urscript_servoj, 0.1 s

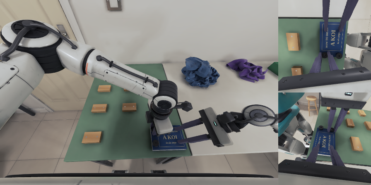R joints 67 86 -97 129 -68 43 -69, 287 -182 43, -1 68 -73, 100 2 1, 44. L joints 98 -2 -109 103 94 -69 -156, 313 -69 43, 0 0 -100, -98 -20 0, 24. Torso joints 324. Base. Head 0 50. Camera 146 0 508, 64 0 -77, 0 -100 0
servoj([1.1668, 1.4967, -1.6846, 2.2554, -1.1948, 0.7538, -1.2002]) # right
rq_move(168) # right
servoj([1.7156, -0.0434, -1.9048, 1.7916, 1.6419, -1.2099, -2.7168]) # left
rq_move(207) # left
set_torso([0.324])
set_base([0.000, 0.000, 0.0000])
set_head([0.0007, 0.8731])

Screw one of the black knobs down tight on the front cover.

servoj([1.1635, 1.4926, -1.6896, 2.2524, -1.2094, 0.7528, -1.1945]) # right
servoj([1.7123, -0.0430, -1.9023, 1.7917, 1.6387, -1.2138, -2.7379]) # left
rq_move(185) # left
set_base([0.000, 0.000, 0.0001])
